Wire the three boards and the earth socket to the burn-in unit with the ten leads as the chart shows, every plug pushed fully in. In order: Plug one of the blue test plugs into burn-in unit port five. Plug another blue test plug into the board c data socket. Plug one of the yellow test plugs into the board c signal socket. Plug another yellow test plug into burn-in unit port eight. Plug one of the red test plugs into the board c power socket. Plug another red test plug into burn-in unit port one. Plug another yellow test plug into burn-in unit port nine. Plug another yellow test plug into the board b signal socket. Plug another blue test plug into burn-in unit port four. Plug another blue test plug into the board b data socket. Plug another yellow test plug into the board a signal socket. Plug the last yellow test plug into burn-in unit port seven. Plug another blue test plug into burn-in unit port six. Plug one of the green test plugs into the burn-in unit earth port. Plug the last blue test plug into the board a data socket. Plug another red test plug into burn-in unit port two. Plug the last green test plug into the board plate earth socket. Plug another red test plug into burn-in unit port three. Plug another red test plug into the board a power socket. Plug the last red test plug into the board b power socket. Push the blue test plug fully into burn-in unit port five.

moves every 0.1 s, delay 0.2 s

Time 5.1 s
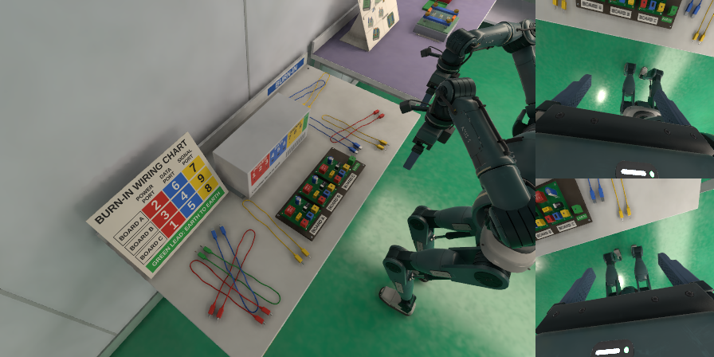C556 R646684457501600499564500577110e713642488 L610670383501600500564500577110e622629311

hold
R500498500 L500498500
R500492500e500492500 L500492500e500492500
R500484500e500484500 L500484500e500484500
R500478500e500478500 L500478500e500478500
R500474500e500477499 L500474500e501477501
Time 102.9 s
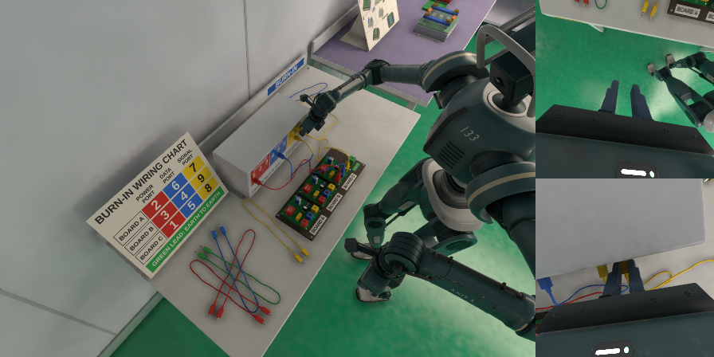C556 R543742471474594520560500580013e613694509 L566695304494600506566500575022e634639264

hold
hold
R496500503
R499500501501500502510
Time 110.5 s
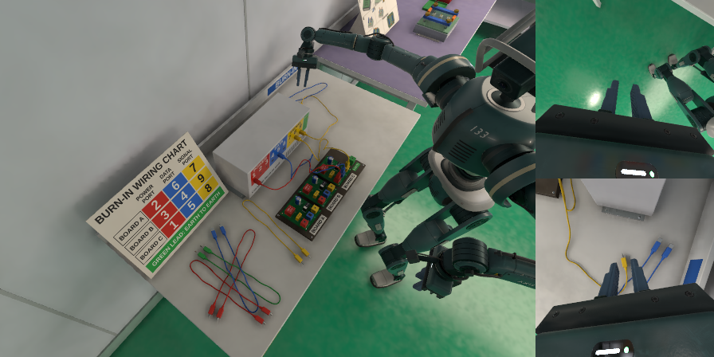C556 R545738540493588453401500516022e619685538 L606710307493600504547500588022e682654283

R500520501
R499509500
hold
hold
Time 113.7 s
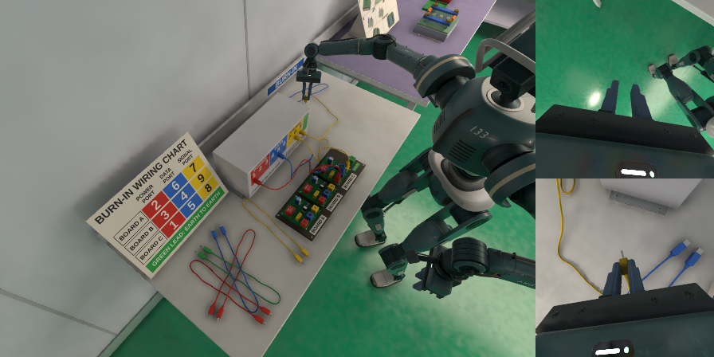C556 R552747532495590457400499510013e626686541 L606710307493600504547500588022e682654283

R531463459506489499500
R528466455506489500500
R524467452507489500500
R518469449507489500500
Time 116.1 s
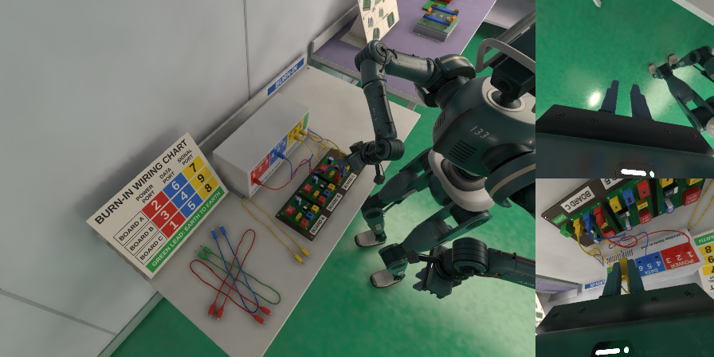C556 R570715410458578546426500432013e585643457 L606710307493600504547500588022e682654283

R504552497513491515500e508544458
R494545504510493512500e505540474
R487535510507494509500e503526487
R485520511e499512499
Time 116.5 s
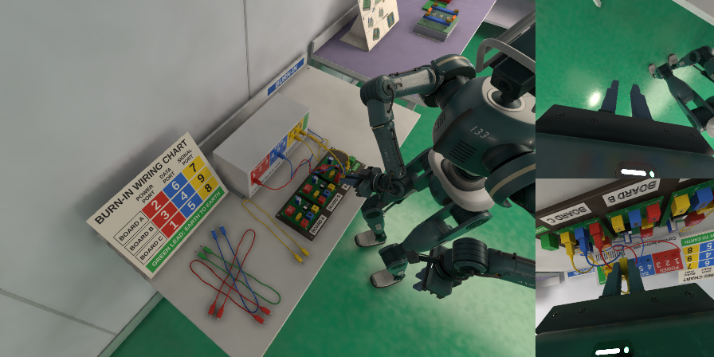C556 R573734408437557553436500423013e589657435 L606710307493600504547500588022e682654283

R489509509501499501500
R494502505
R498500502
hold
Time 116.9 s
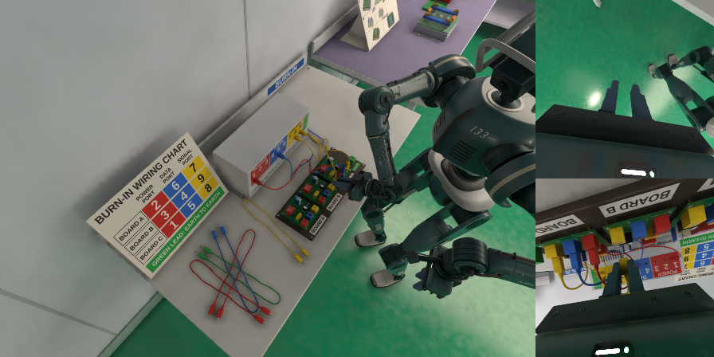C556 R568744412430548553440500420013e589664432 L606710307493600504547500588022e682654283

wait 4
R500501500
R500504500
R500506501e497509504
R500506501499500499500e496509506
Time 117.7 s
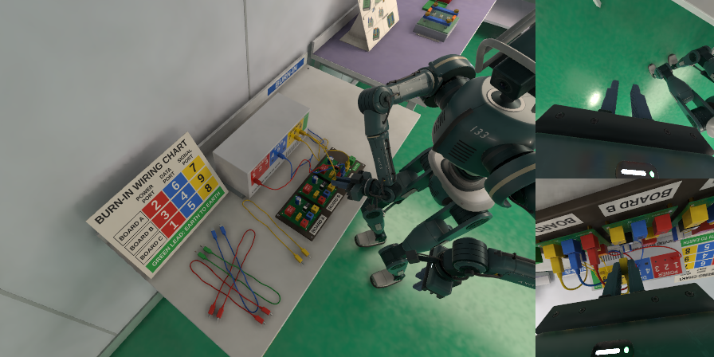C556 R568744412430548553440500420013e589664433 L606710307493600504547500588022e682654283

R500506501e496509506
R501505500e498507503
R501505500e499508501
R500505500e500505500
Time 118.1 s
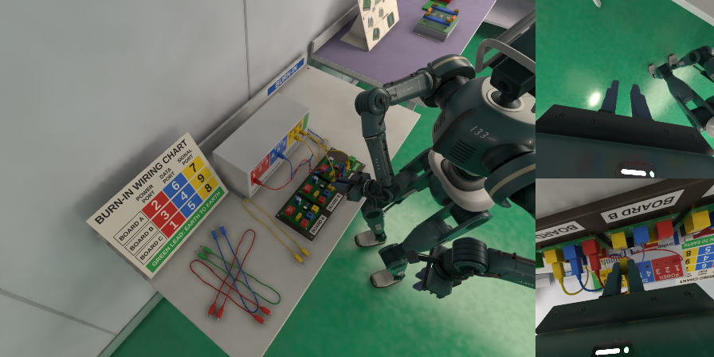C556 R568747412430549552440500420013e587668435 L606710307492600504547500588022e682654283

R500505500
R501507500
R501507500
R501508500499500498500
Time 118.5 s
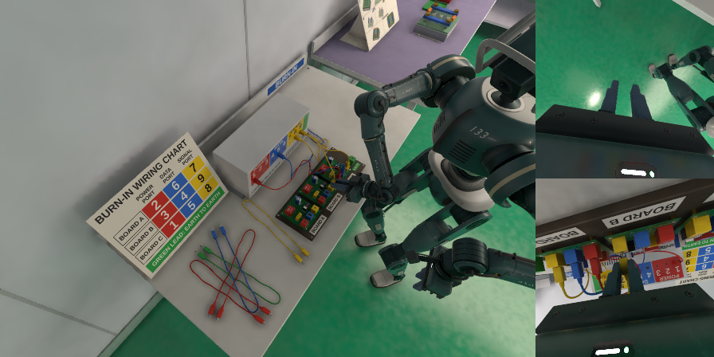C556 R568748412430548553440500420013e587670435 L606710307493600504547500588022e682654283

R501508500
R501509500
R501511499
hold
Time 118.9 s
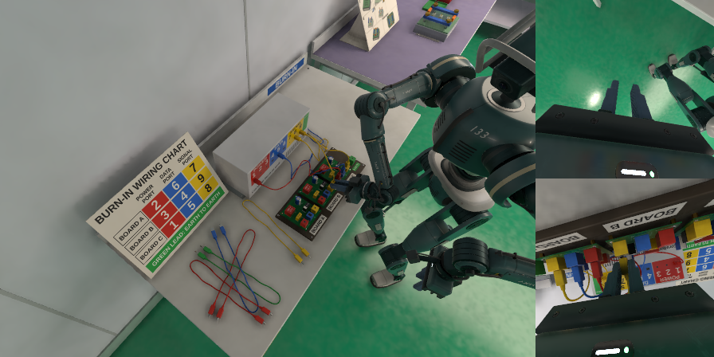C556 R568750412430548553440499420013e587671434 L606710307492600504547500588022e682654283

R501507500
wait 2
R500503500
R500500500499499497510
R500499500499500498509
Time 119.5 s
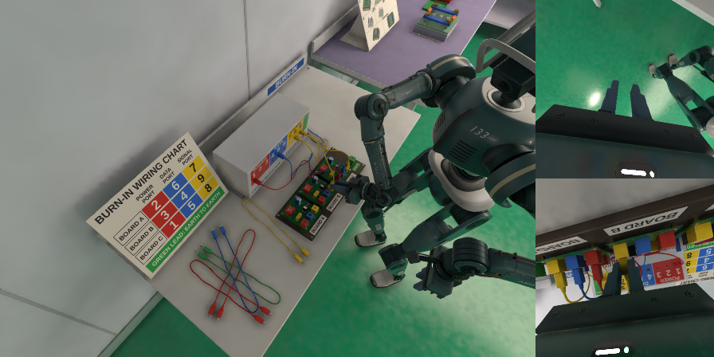C556 R568751412430548553440500420013e588672434 L606710307492600504547500588022e682654283

hold
hold
R501499499
R504494497
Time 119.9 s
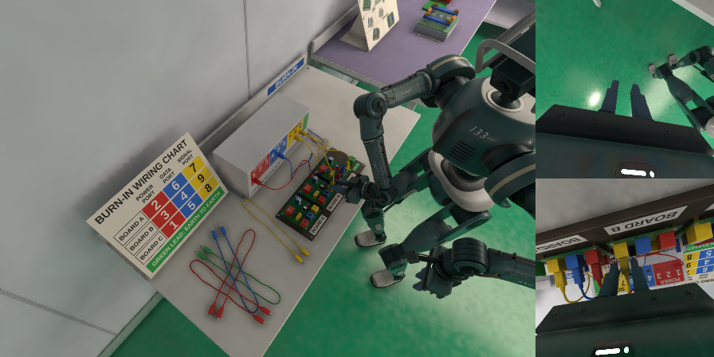C556 R568751413431550552440500420022e587671435 L606710307493600504547500588022e682654283

R509486494499500498500
R513474490496500495500
R515463489493500491500
R513455490491500487500
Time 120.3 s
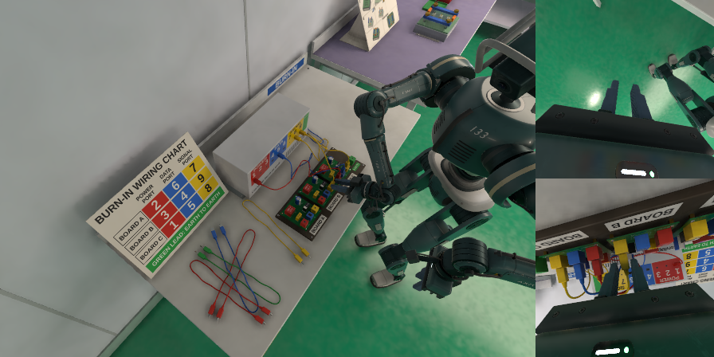C556 R570748411431551552440500420022e587670435 L606710307493600504547500588022e682654283

R510453493489500484500e496454530
R507453495487500482500e498452537
R505454497486500482500e498463542
R502461498487500483500
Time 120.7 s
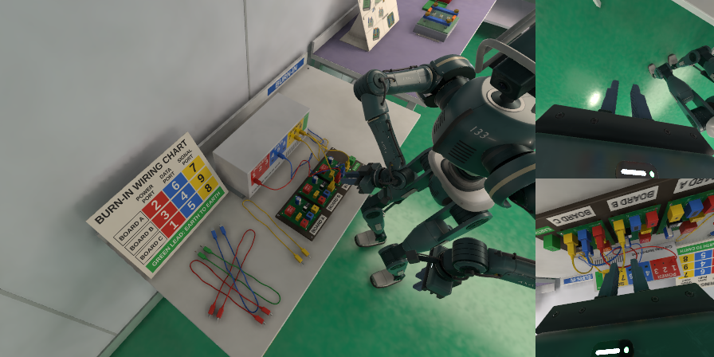C556 R575730407442569544440500420022e585655444 L606710307493600504547500588022e682654283

R500468499490500485500
R500478500493500490500
R500487500496500494500
R500495500498500497500
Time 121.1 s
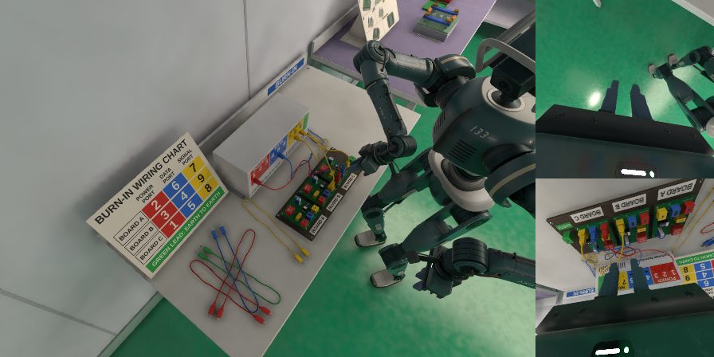C556 R576713406461587529440500420022e584644460 L606710307493600504547500588022e682654283

hold
hold
hold
R500500500
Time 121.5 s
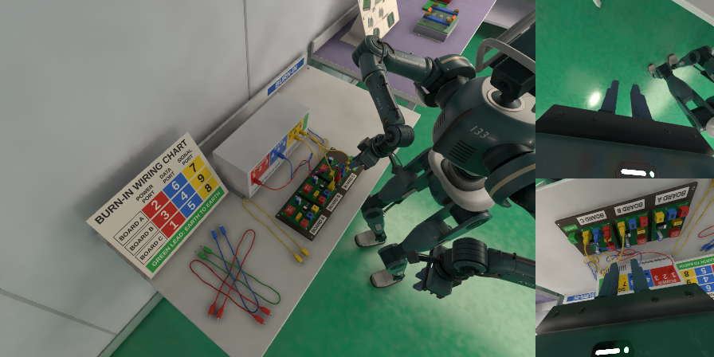C556 R576709406466591525440500420022e584643464 L606710307493600504547500588022e682654283

B501501499
B504504496
B507509491
B511514486
B515519482
B519523478
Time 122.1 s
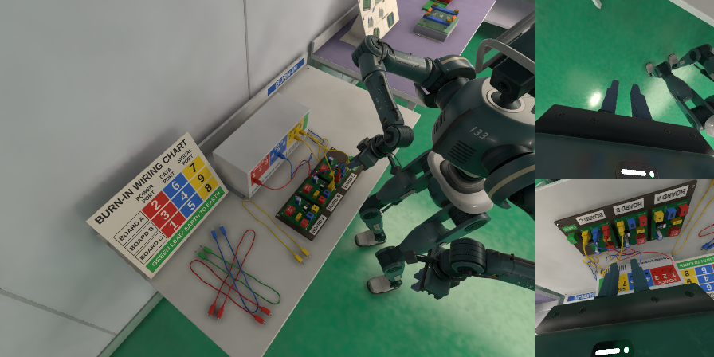C556 R575709405466591526439500421022e583643463 L604710306493600504548500588022e679654281

B522526474
B524529471
B526532468
B529535466
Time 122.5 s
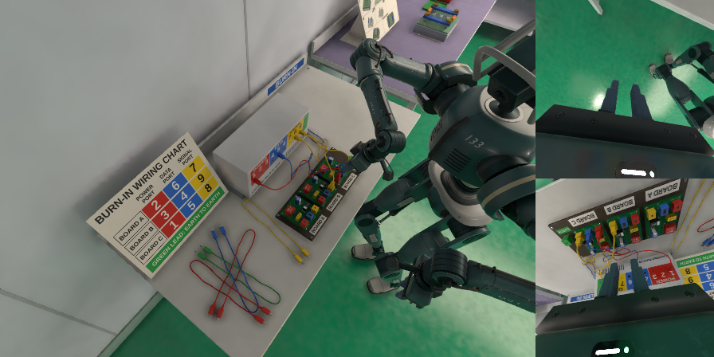C556 R569710401468591528434500424022e581643459 L591710301493600505554500584022e665654271

B531536464
B531537463
B531537463
B531537463
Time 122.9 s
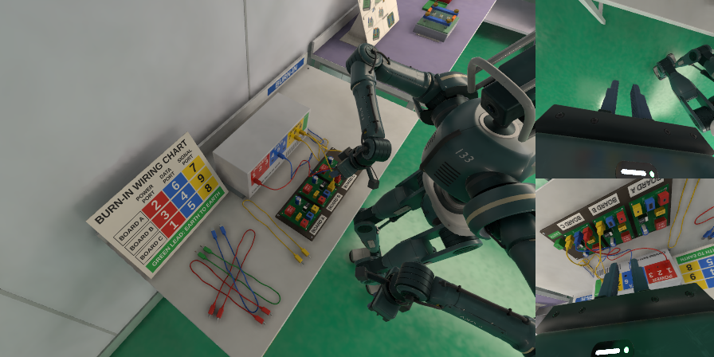C556 R559709396471591531427500431022e576643452 L571710294493600505562500579022e641654257

B531536463
B530535465
B528533467
B525530470
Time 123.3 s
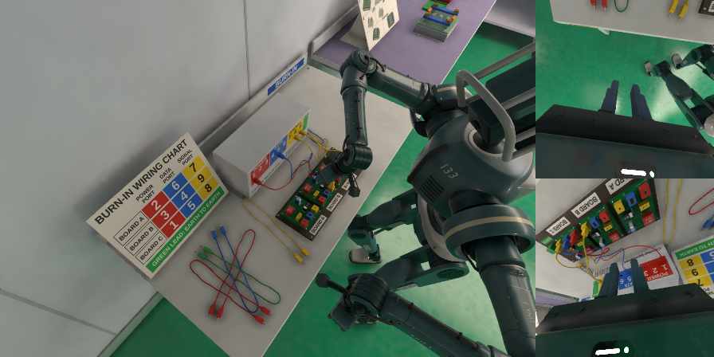C556 R547710391474591534420500440022e571643445 L548710289494600506570500571022e614654244

B523527472
B520524476
B517520480
B513516485
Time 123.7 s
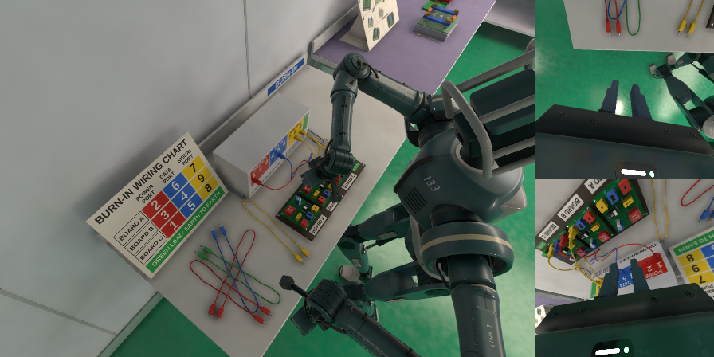C556 R537710389478591536415500447022e565643440 L528710286495600507576500565022e590654236

B509512489
B505507493
hold
hold
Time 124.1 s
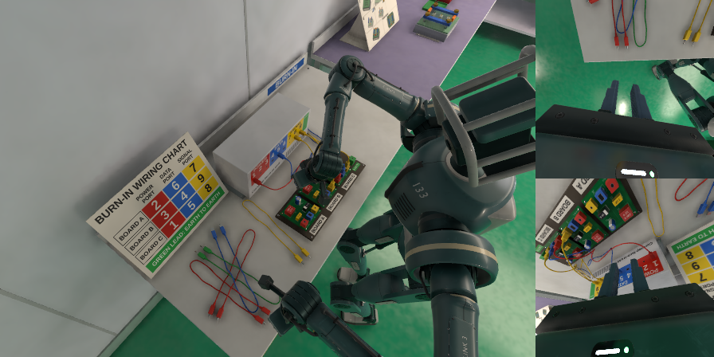C556 R532710388479591537413500451022e562643438 L518710286495600507579500561022e577654233

hold
hold
hold
R500501507498504499500
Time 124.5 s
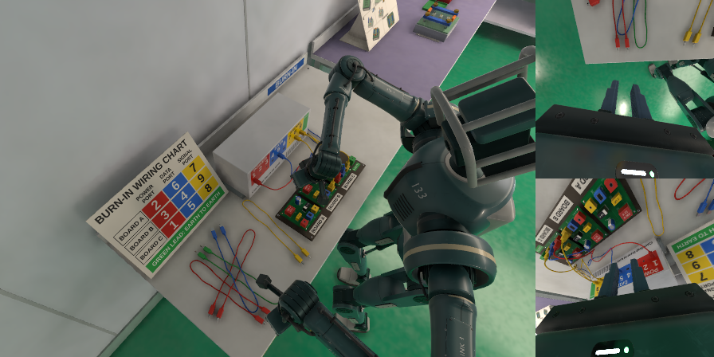C556 R531710388480591537412500452022e562643438 L517710286495600507580500561022e576654232

R500502517495509498500
R499503532491516496500
R499504543488522496500
R499504552487526497500
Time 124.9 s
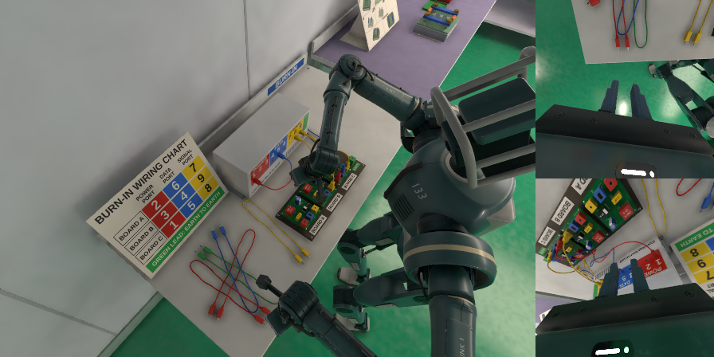C556 R531710391483592535410500457022e563644441 L517710286495600507580500561022e576654232

R500503555487527498500e531511549
R500502556488527499500e535509545
R499501556489527500500e536510540
R499501557490527501500e537512536
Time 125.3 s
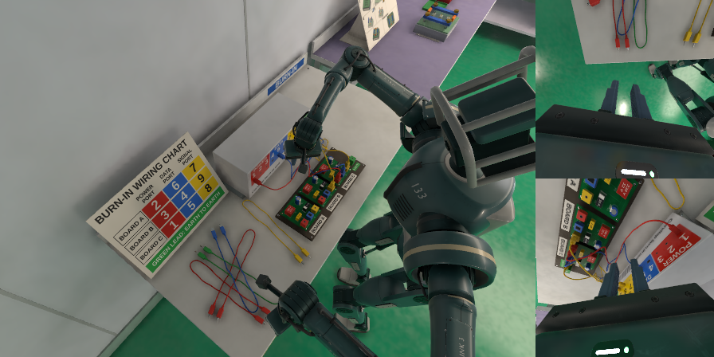C556 R531712411498598521400499492022e573649461 L517710286495600507580500561022e576654232

R499500557491526502500e538512532
R500500557491526503500e538511527
R499500557491526504500
R499500558491526505500
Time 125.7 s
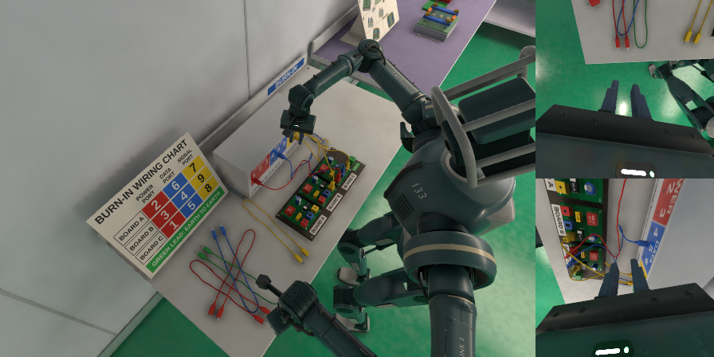C556 R530712435502600506405500531022e589654477 L517710286495600507580500561022e576654232

R499500558491525507500
R500500558492525508500
R500500558492526509500e533509511
R499500558493526510500e530506508
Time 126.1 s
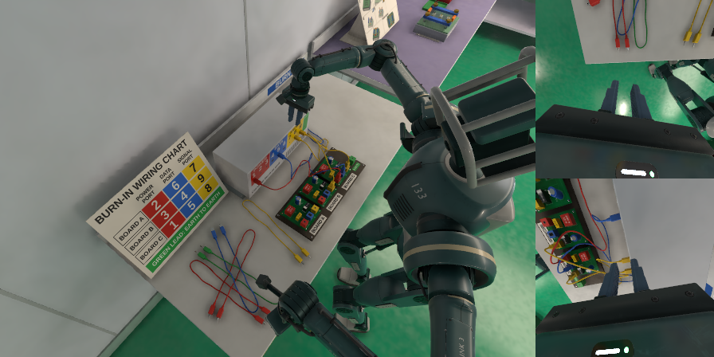C556 R530712460494600492423500564022e605660486 L517710286495600507580500561022e576654232

R499501558493526511500
R499504558494526512500
R500506559495526513500
R499509558497527513500
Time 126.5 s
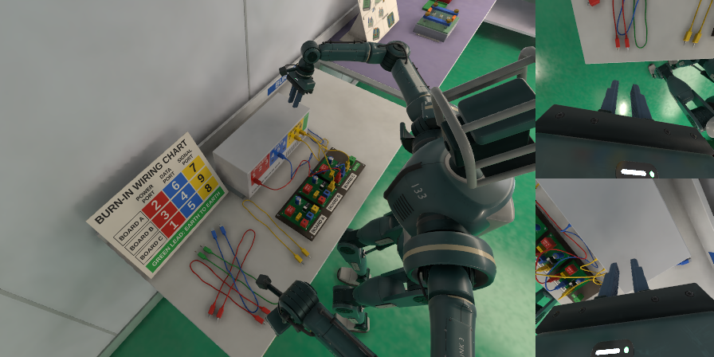C556 R530712484476596487453500588022e618663490 L517710286495600507580500561022e576654232

R499513558498528513500
R499520556500527512500
R499527553501527511500
R499537547501525508500
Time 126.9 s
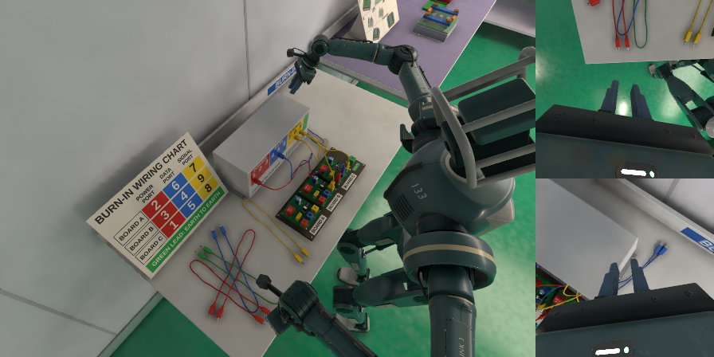C556 R530716509455589496491500600022e627668491 L517710286495600507580500561022e576654232

R499545539501522506500e491506501
R498547526501516503500e487505499
R498541515501510502500e486506499
R499530506501505501500
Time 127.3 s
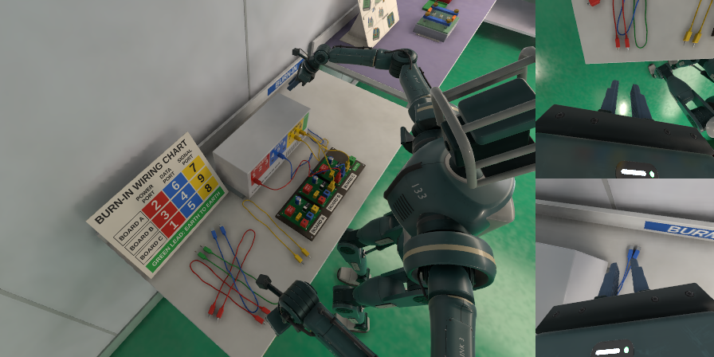C556 R530731530446583515527500596022e627671491 L517710286495600507580500561022e576654232

R500519501
R499509499500501500500
hold
hold
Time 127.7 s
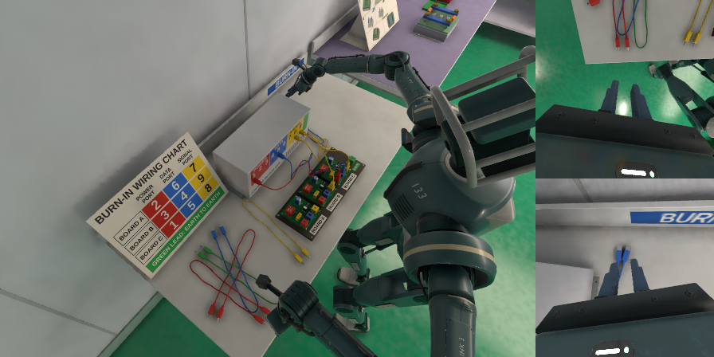C556 R530743534446582521536500593022e623674491 L517710286495600507580500561022e576654232

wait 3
R500500500
hold
hold
R499508495500494500512
R497517490500488500500
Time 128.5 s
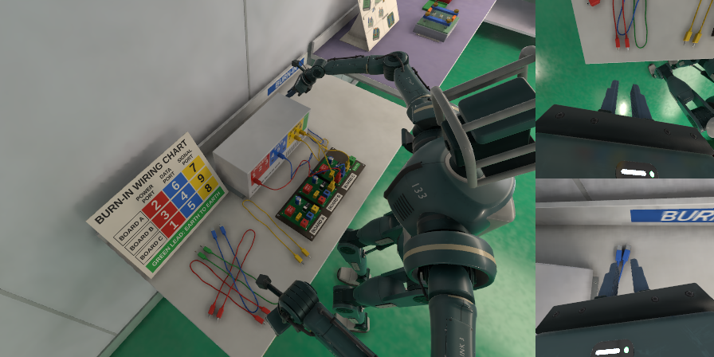C556 R530745534447582521537500593022e622674491 L517710286495600507580500561022e576654232

R496525487500484500500
R496529486500484500500
R497529489500488500500
R498525494500493500500
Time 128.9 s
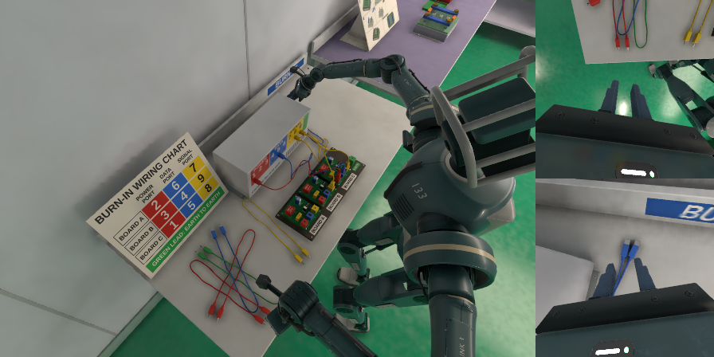C556 R529751530444582513523500597034e620677490 L517710286495600507580500561022e576654232

R500518498500497500500
R500511499
R500505500
R500501500
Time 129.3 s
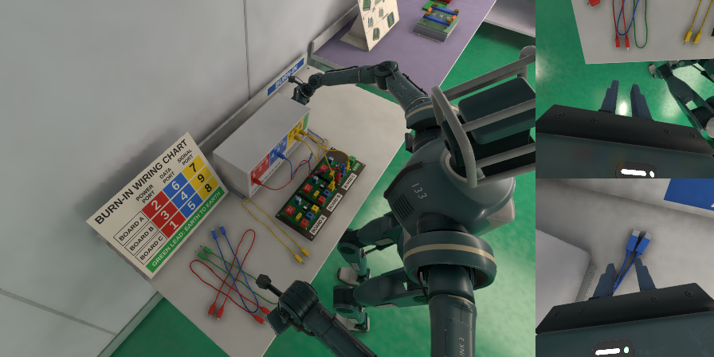C556 R528762527443582506511500599034e616682489 L517710286495600507580500561022e576654232

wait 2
R500500500
R500501500
R500502500
R500502500
R500502500
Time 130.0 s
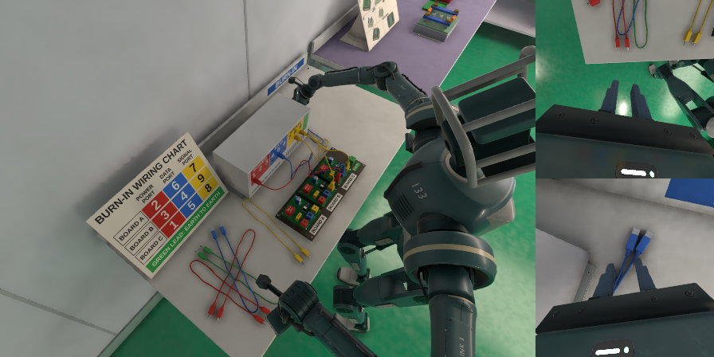C556 R528763527443582506511500599034e616683489 L517710286495600507580500561022e576654232

R500502500
R499503500
R499503500
R500500500
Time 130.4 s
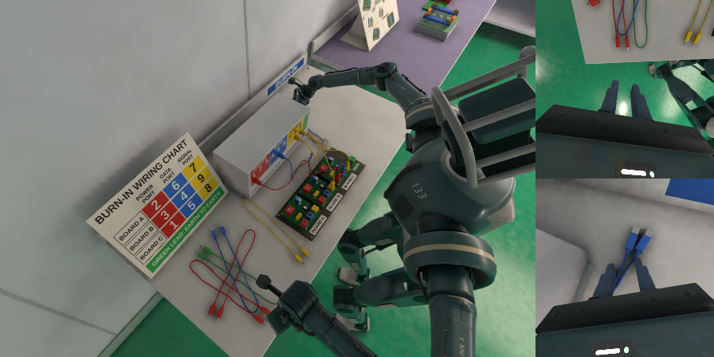C556 R528763527443582506511500599034e616684489 L517710286495600507580500561022e576654232

hold
hold
hold
hold
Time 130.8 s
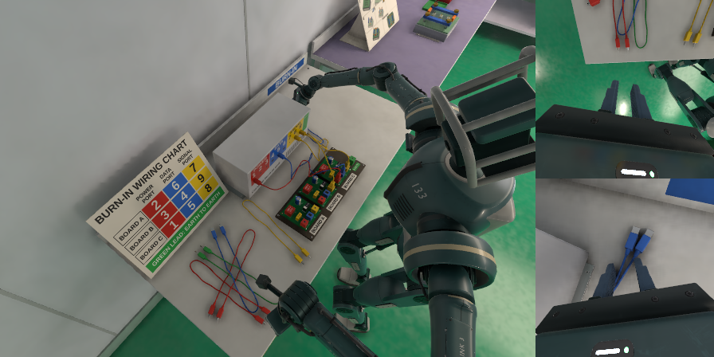C556 R528764527443582506511500599034e616684489 L517710286495600507580500561022e576654232

hold
hold
R500500500500500500466
hold
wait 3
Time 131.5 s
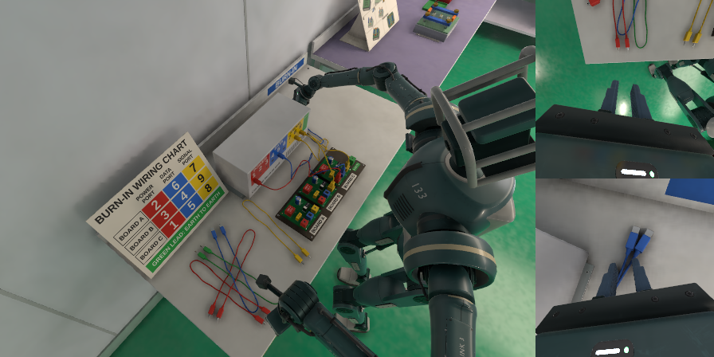C556 R528764528443582507511500599022e616684489 L517710286495600507580500561022e576654232

hold
hold
hold
R505498498
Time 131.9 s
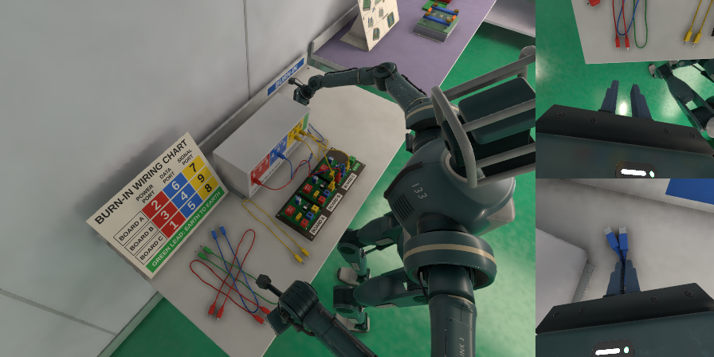C556 R528764527443582506511500599005e616684489 L517710286495600507580500561022e576654232

R513496496
R525494495
R535495492
R541497491
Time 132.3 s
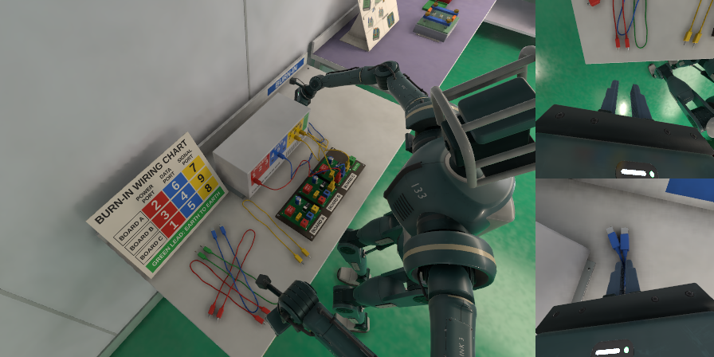C556 R530763527443582507511500599005e619682490 L517710286495600507580500561022e576654232

R543498490
R544498490
R544499489
R544499489
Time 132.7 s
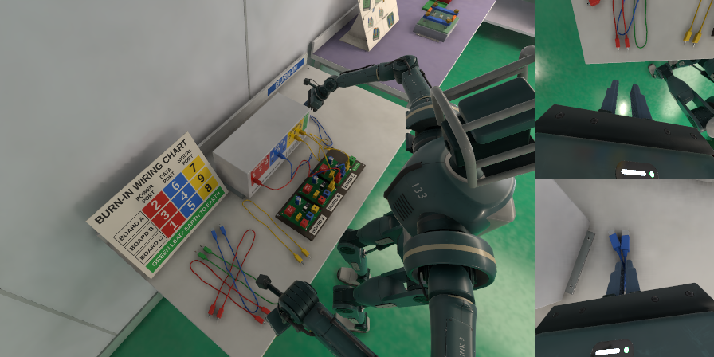C556 R547761523443582507511500599005e635677491 L517710286495600507580500561022e576654232

R543500490
R543500490
R543500489e534489489
R543500489e534493487
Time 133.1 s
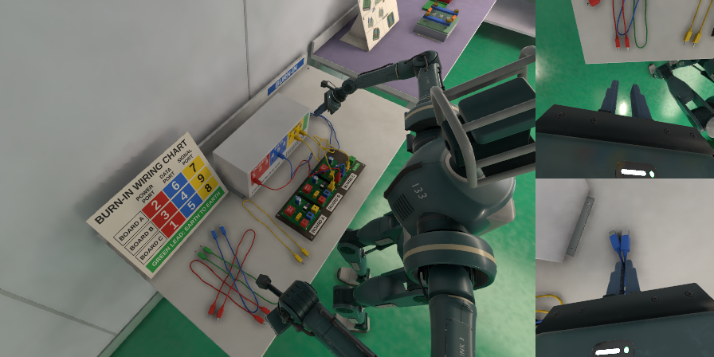C556 R563760519443582507511500599005e651671489 L517710286495600507580500561022e576654232

R543501489
R543501490
R543501490
R543502490
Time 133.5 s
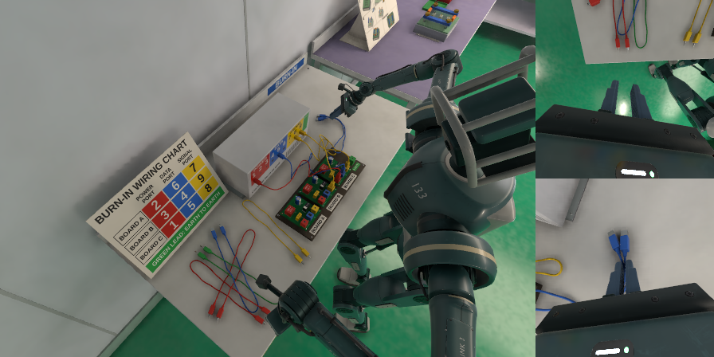C556 R584761514443582507511500599005e665667483 L517710286495600507580500561022e576654232

R542502490
R537503492
R530503493
R520503495
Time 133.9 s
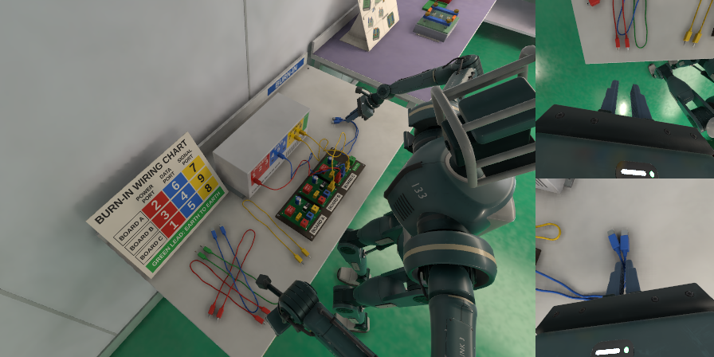C556 R602761509443582507511500599005e679667474 L517710286495600507580500561022e576654232

R512503497500500500517
R505502499
hold
hold
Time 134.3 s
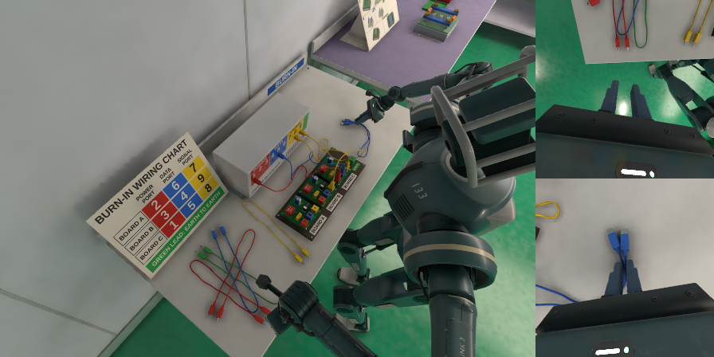C556 R611762507443582506511500599013e686668468 L517710286495600507580500561022e576654232

hold
R500496500
R500490500
R500481500
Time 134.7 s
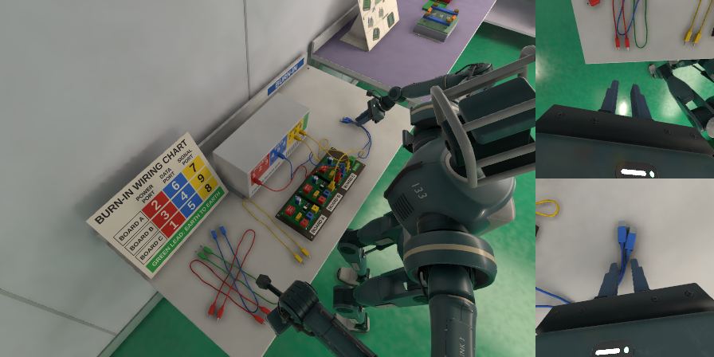C556 R611763507443582507511500599022e686668468 L517710286495600507580500561022e576654232

R500474500
R500473500
R500477500
R500484500
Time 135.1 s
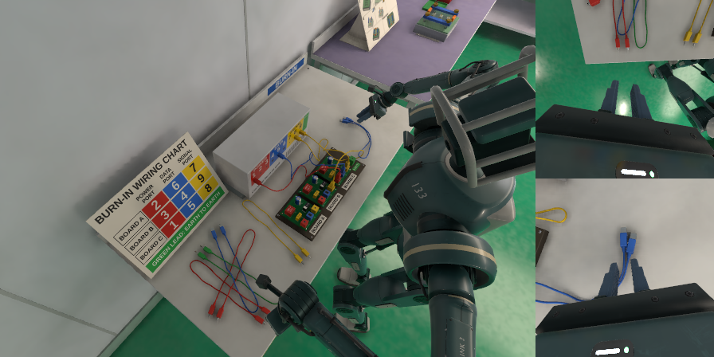C556 R612755507443582507511500599022e688664466 L517710286495600507580500561022e576654232

R500491500
R500496500
hold
hold
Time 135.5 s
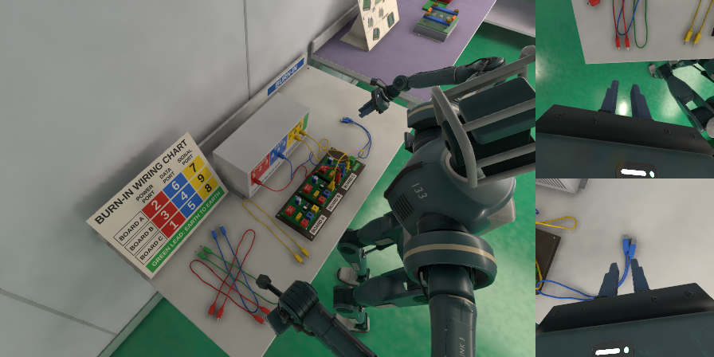C556 R612748507443582507511500599022e689660463 L517710286495600507580500561022e576654232

hold
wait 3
R493502501500501497497
R486504503499503494500
R480507504499504492500
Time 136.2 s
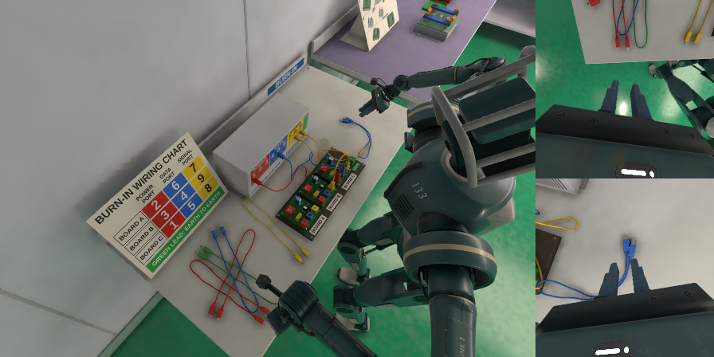C556 R612748507443582507512500599022e689660463 L517710286495600507580500561022e576654232

R478508505499505491500e460478528
R477509505498505491500
R477510505498505491500
R477511505498505491500
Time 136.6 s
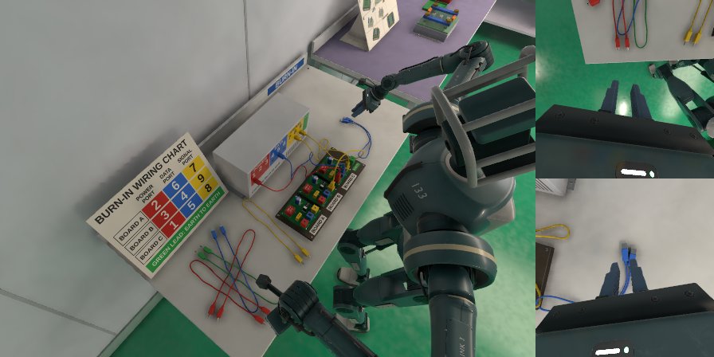C556 R603750509454588508517500598019e677652473 L517710286495600507580500561022e576654232

R478513504498505491500
R480515504499505492500
R484516504499505493500
R490516503499503495500
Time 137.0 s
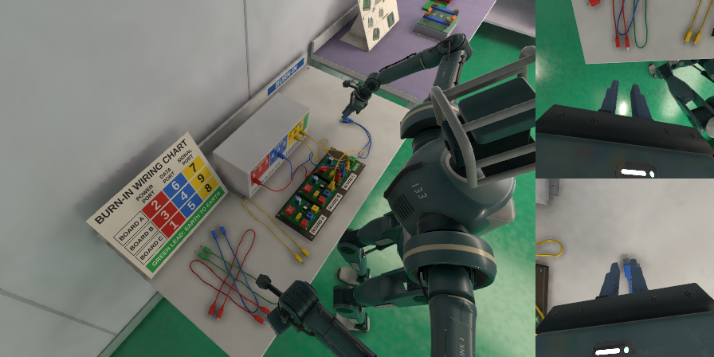C556 R593756511466594508524500597019e662652482 L517710286495600507580500561022e576654232

R495515502
R498511501
R500507500
R503503499
